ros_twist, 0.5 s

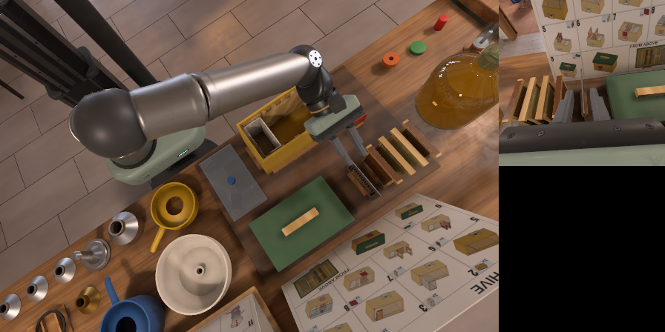R 477 469 158, 82 4 -56, 0 -100 -6, 26. Base. Camera 568 255 768, -32 1 -95, 53 83 -16

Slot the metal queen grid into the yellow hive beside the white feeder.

twist: {linear: {x: 0.015, y: 0.001, z: -0.012}, angular: {x: 0.01, y: 0.00, z: -0.01}}
gripper: {position: 0.022}
cmd_vel: {linear: {x: 0.000, y: 0.000}, angular: {z: 0.000}}
